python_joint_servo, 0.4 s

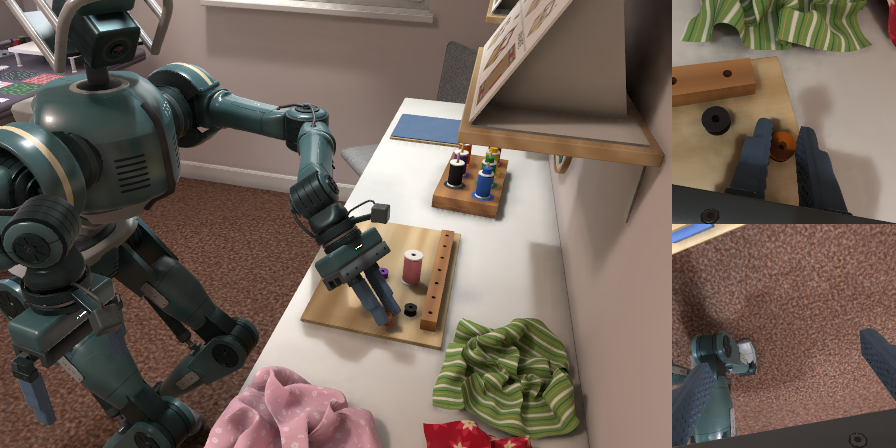R joints -1 92 18 116 -81 104 -153, 336 -423 59, 0 0 -100, 0 -100 0, 110. L joints 90 -4 -89 64 -127 63 58, 632 -126 35, 67 -22 -71, -31 -95 0, 19. Torso joints 219. Base. Camera 793 -769 571, -31 81 -50, 93 37 3
right.servo_j([-0.015, 1.602, 0.313, 2.022, -1.410, 1.824, -2.662])
right.gripper.move(0.110)
left.servo_j([1.575, -0.065, -1.549, 1.110, -2.219, 1.108, 1.007])
left.gripper.move(0.019)
torso.move(0.219)
base.move(0.000, 0.000, 0.000)

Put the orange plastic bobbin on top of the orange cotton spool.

right.servo_j([-0.016, 1.604, 0.313, 2.022, -1.409, 1.822, -2.662])
left.servo_j([1.647, 0.131, -1.490, 1.318, -2.150, 1.197, 0.987])
left.gripper.move(0.014)
